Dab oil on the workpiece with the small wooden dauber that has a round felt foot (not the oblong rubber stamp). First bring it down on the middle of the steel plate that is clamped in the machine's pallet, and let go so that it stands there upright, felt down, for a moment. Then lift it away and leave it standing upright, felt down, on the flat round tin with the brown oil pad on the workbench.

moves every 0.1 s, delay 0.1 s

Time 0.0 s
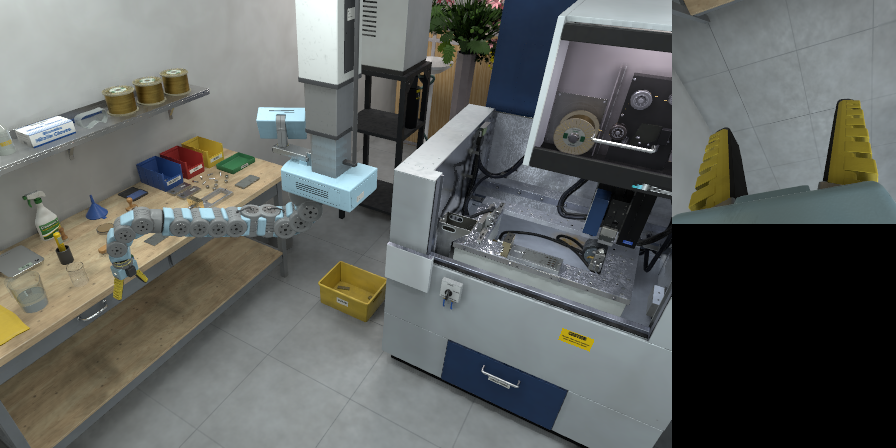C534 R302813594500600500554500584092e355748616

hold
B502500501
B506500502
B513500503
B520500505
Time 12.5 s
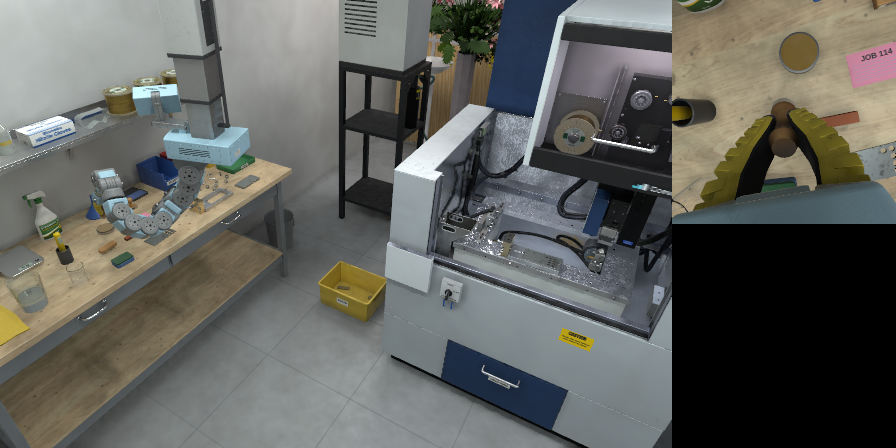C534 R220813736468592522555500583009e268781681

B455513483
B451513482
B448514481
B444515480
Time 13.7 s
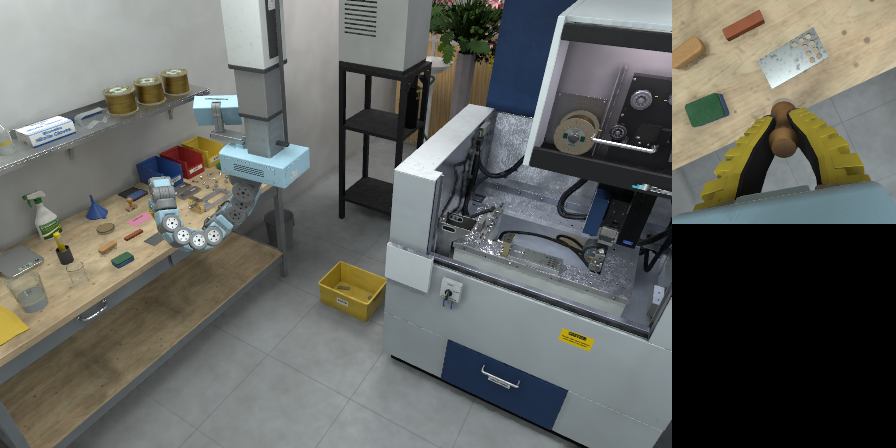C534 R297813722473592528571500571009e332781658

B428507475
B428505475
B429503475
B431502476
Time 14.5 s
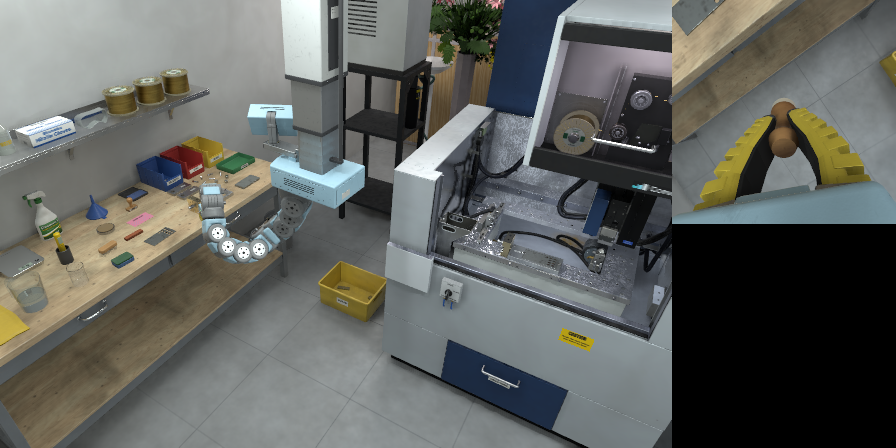C534 R355813710477592531580500560009e378781643

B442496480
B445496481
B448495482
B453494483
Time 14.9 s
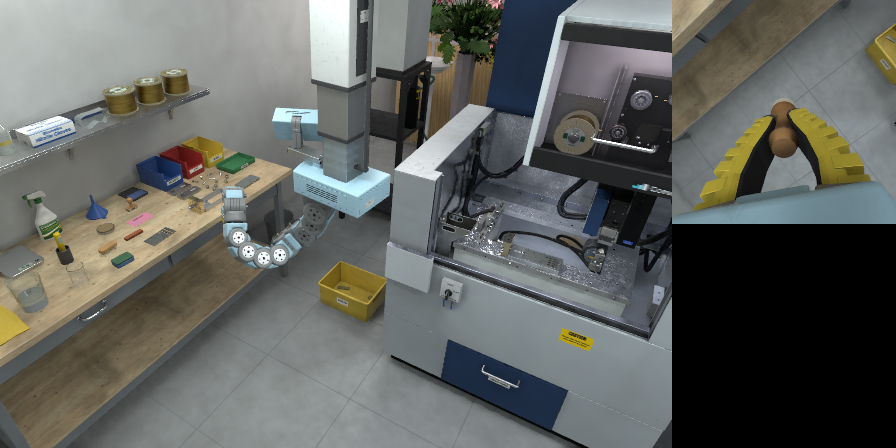C534 R384813703479592533584500554009e405781634

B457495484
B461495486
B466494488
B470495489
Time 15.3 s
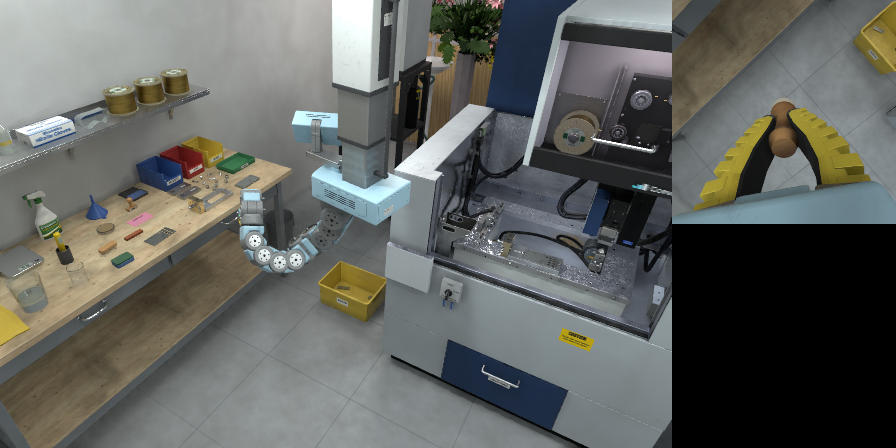C534 R403813700481592534586500550009e421782629

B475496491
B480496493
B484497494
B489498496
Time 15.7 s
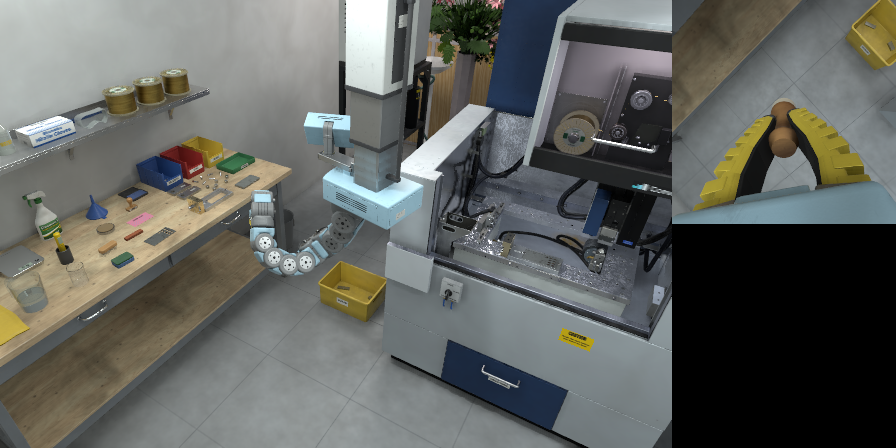C534 R412813698481592534588500548009e428782627

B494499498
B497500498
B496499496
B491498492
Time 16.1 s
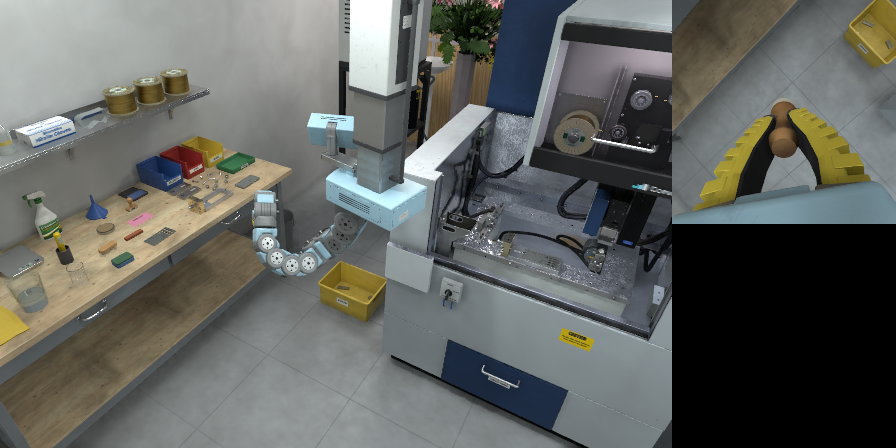C534 R416813697482592534588500547009e431782626

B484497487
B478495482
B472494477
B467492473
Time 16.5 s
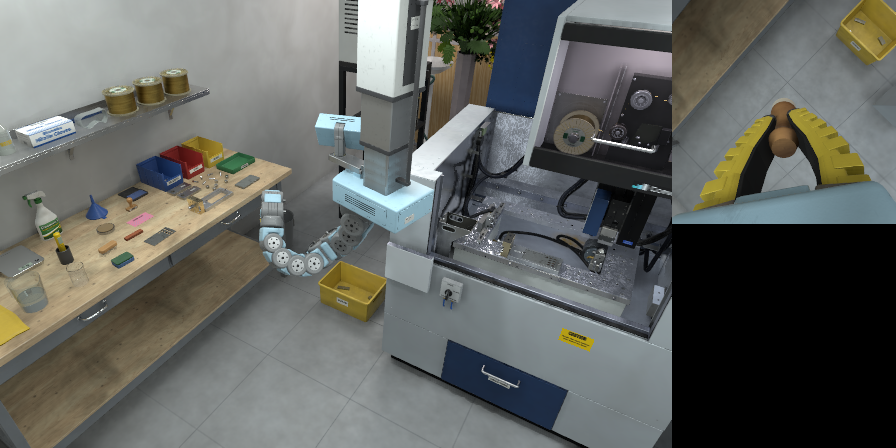C534 R429813699484592535591500542009e440781627

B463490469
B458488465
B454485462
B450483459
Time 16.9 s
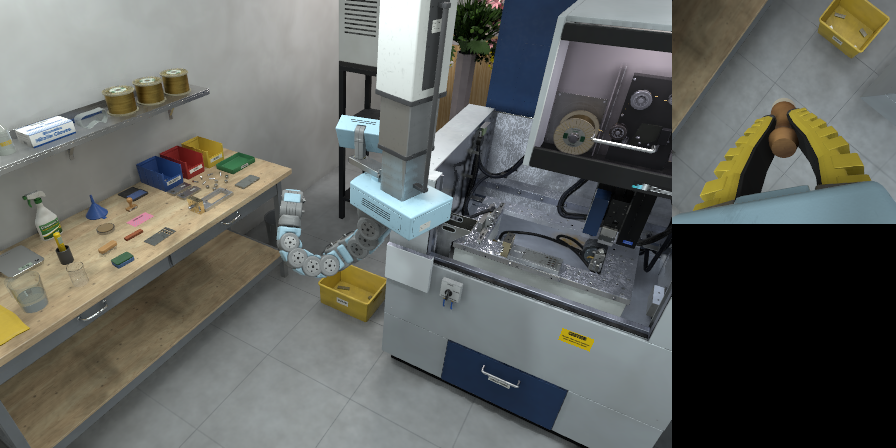C534 R456813700488592537595500533009e460781628

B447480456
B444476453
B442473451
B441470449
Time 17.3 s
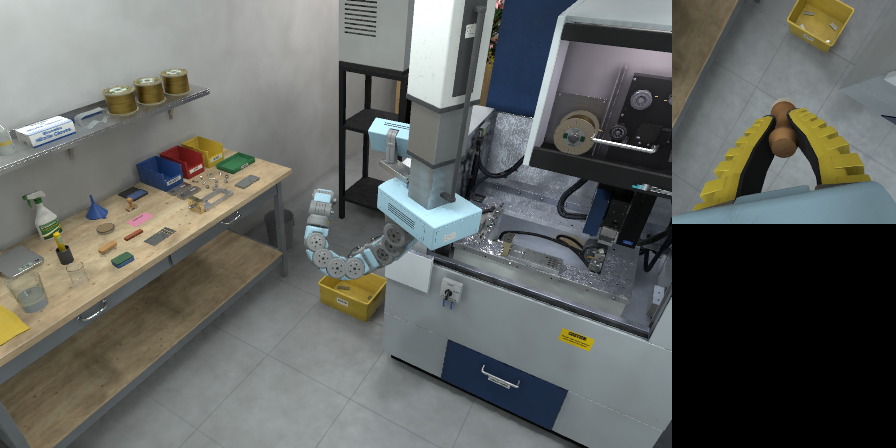C534 R495813700493592538598500519009e488781628

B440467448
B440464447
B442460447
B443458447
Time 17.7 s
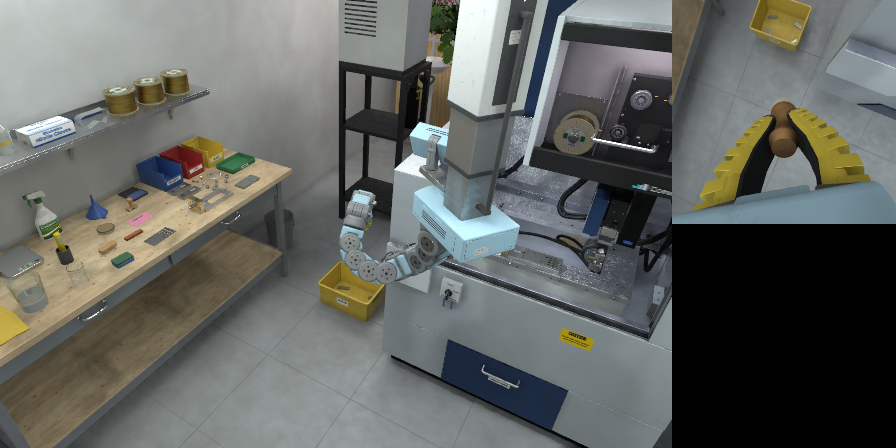C534 R536813697498592539600500504009e515781627

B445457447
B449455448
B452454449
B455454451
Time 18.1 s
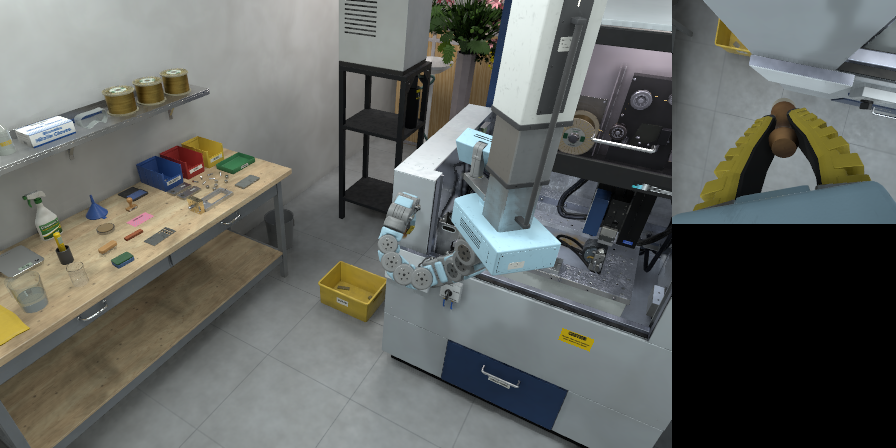C534 R586813691505592539599500488009e552781624

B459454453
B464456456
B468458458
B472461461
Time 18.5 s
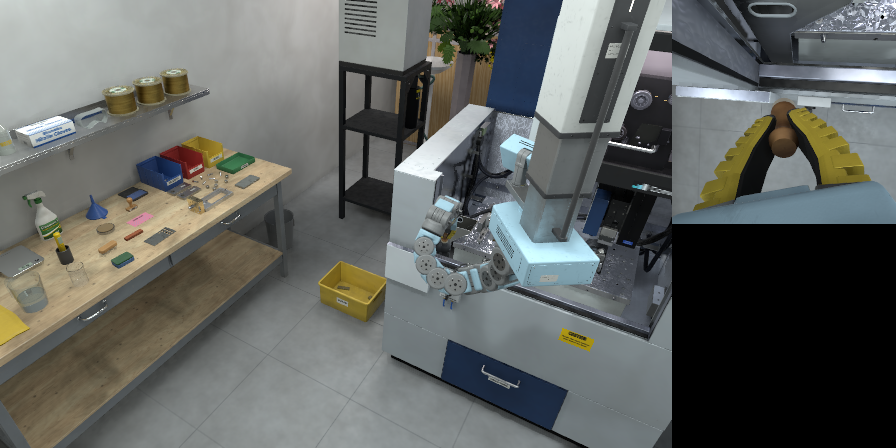C534 R629813682510592537596500474009e588781620

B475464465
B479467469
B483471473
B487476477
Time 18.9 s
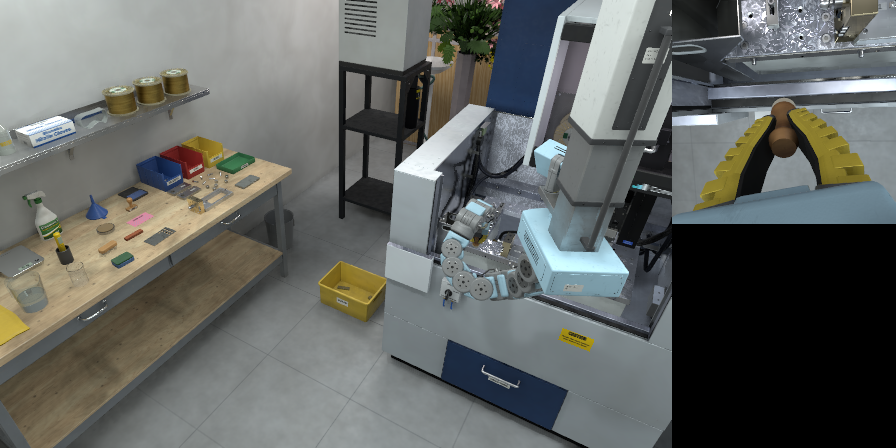C534 R664813673515592536593500463009e619781616

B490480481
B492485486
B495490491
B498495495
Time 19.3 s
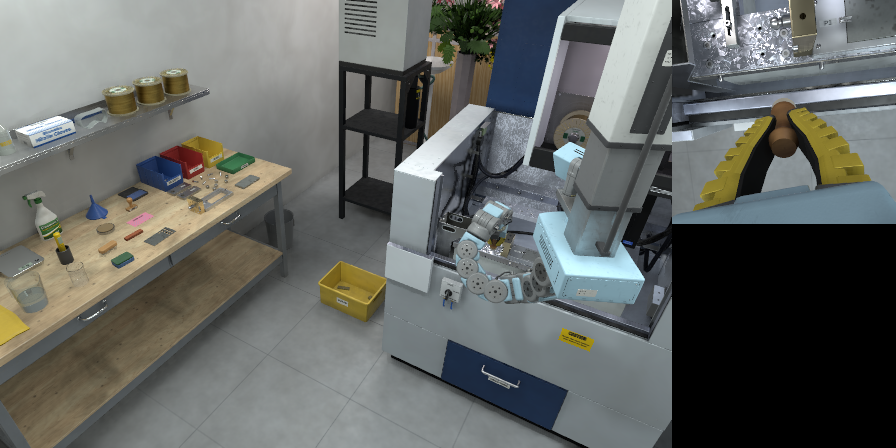C534 R678813669516592535591500458009e630781614

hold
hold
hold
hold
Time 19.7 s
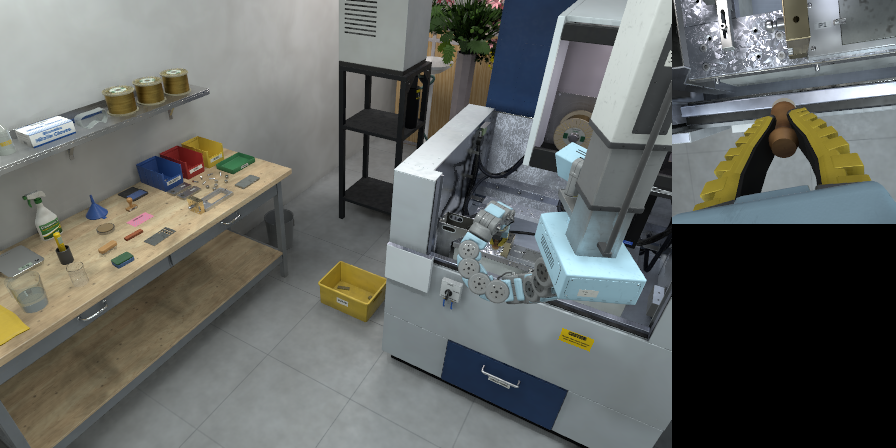C534 R678813669517592535591500458009e631782614

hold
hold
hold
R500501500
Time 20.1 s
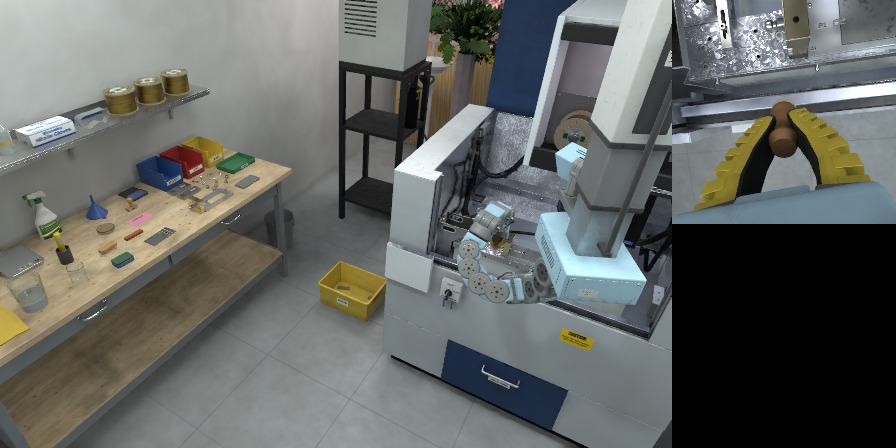C534 R678813669517592535591500458009e631782614

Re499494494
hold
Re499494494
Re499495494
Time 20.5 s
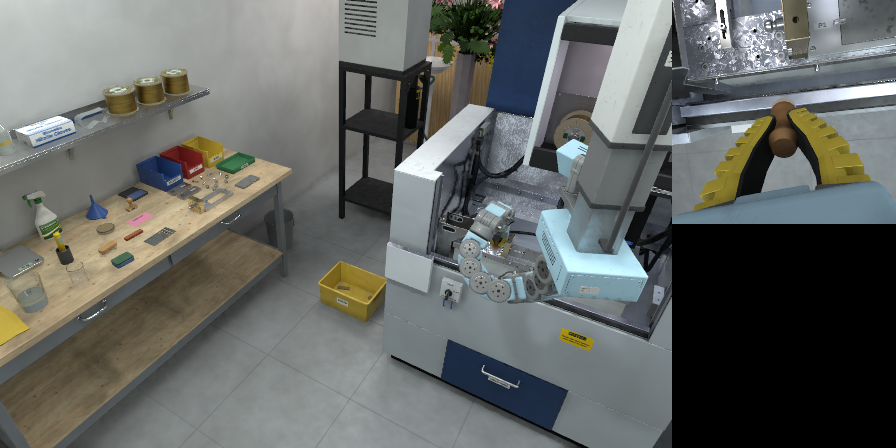C534 R679813669517592535591500458009e631780612

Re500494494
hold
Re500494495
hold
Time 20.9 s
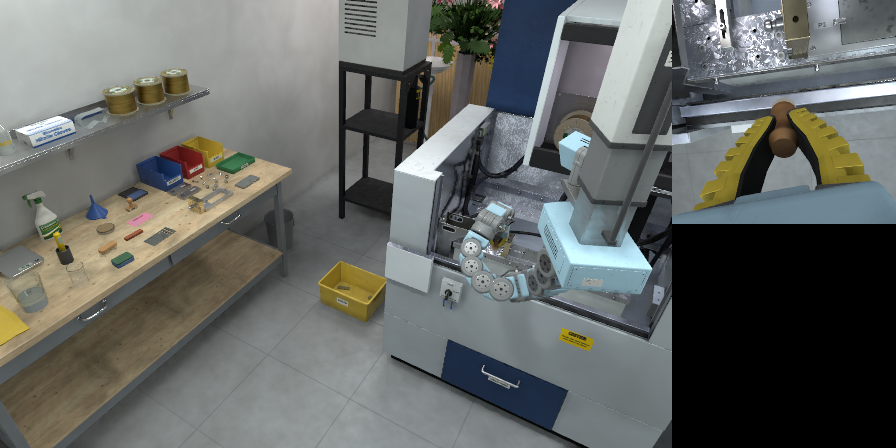C534 R679813669517592535591500458009e631778610

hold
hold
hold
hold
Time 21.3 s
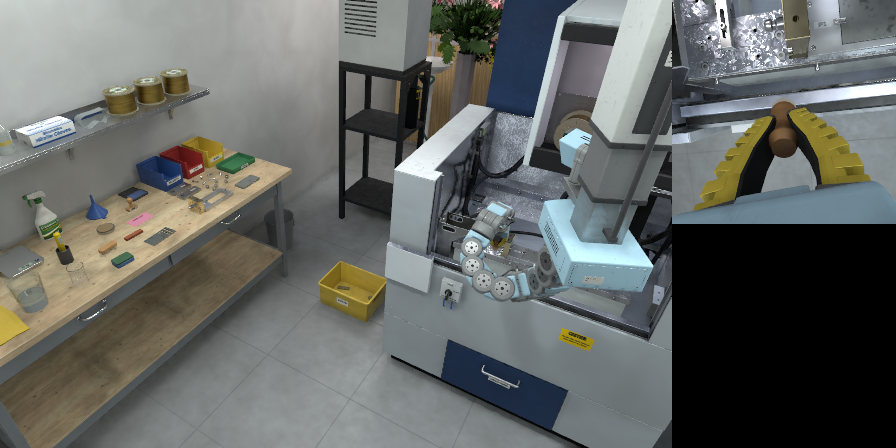C534 R678813669517592535591500458009e631777609

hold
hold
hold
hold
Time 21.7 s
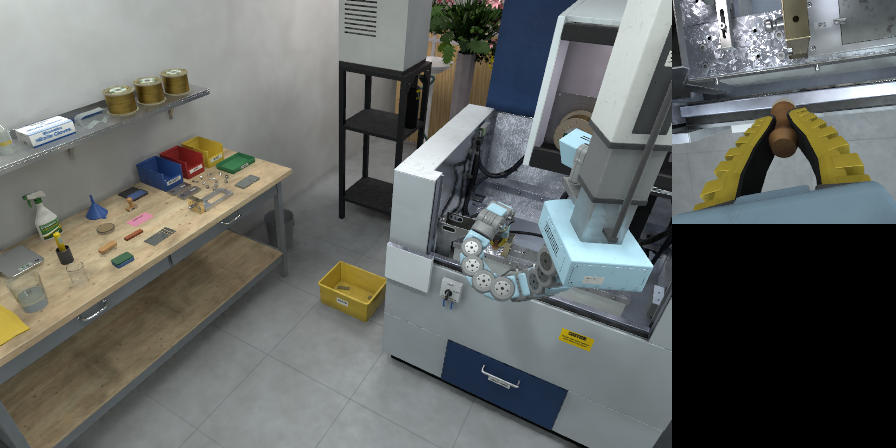C534 R678813669517592535591500458009e631777609

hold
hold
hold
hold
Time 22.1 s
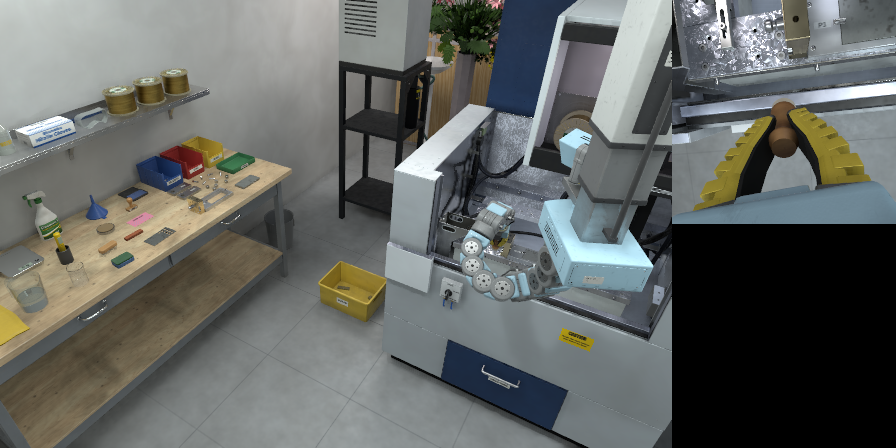C534 R678813669517592535591500458009e631777609

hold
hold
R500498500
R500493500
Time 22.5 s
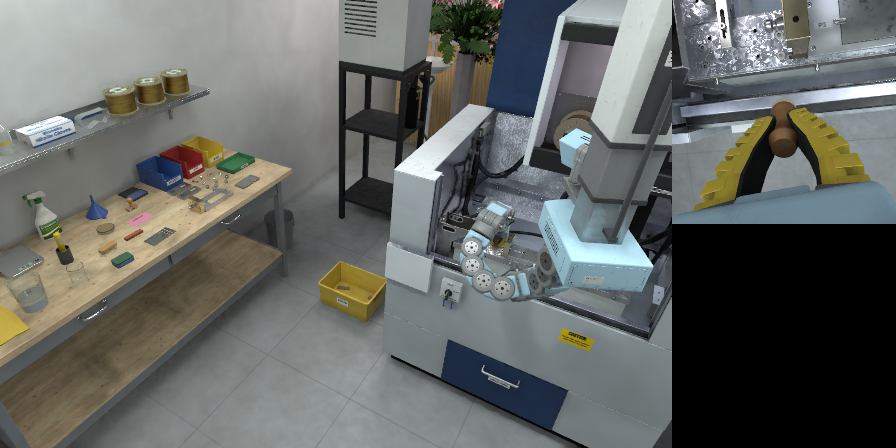C534 R678813669517592535591500458009e631777609

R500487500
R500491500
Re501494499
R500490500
